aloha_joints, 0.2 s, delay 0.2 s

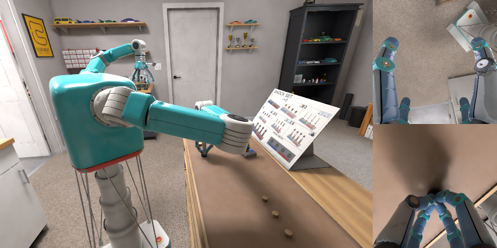R joints 56 59 -61 118 -105 89 110, 388 -242 896, 0 0 -100, -74 67 0, 1, tips 0 -6 123, 11 0 123, 0 8 123, -10 0 123. L joints 97 86 -66 114 -63 103 -37, 368 329 1179, -1 0 -100, 0 -100 0, 126, tips 0 73 123, 73 0 123, 0 -73 123, -73 0 123. Torso joints 470. Base. Camera -101 -763 1327, 55 74 -37, 79 -61 -4
[1.699, 1.499, -1.156, 1.982, -1.096, 1.795, -0.643, 1.00, 0.000, 0.073, 0.123, 0.073, 0.000, 0.123, 0.000, -0.073, 0.123, -0.073, 0.000, 0.123, 0.970, 1.027, -1.068, 2.060, -1.832, 1.550, 1.919, 0.00, 0.000, -0.006, 0.123, 0.011, 0.000, 0.123, 0.000, 0.008, 0.123, -0.010, 0.000, 0.123, 0.470, 0.000, 0.000, 0.000]

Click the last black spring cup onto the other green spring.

[1.699, 1.498, -1.157, 1.982, -1.096, 1.795, -0.644, 1.00, 0.000, 0.073, 0.123, 0.073, 0.000, 0.123, 0.000, -0.073, 0.123, -0.073, 0.000, 0.123, 1.093, 0.985, -1.025, 1.939, -1.728, 1.626, 1.797, 0.00, 0.000, 0.008, 0.114, -0.009, 0.000, 0.111, 0.000, -0.011, 0.110, 0.012, 0.000, 0.110, 0.470, 0.000, 0.000, 0.000]
